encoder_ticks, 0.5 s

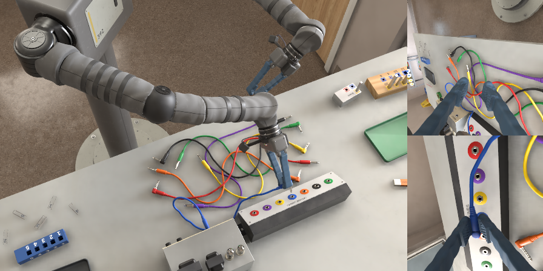R joints 88 5 -121 52 -149 84 -10, 786 -185 107, 56 -51 -66, -52 40 -75, 11. L joints 79 19 -83 47 -91 114 -62, 591 55 176, -43 -59 -68, 60 37 -71, 24. Camera 767 -806 1411, -19 45 -87, 92 40 1
3047,2106,673,2643,357,3000,1938,11,2952,2263,1106,2583,1014,3345,1348,24

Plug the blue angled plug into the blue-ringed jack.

3018,2098,678,2590,359,2964,1930,0,2952,2263,1106,2583,1014,3346,1347,24
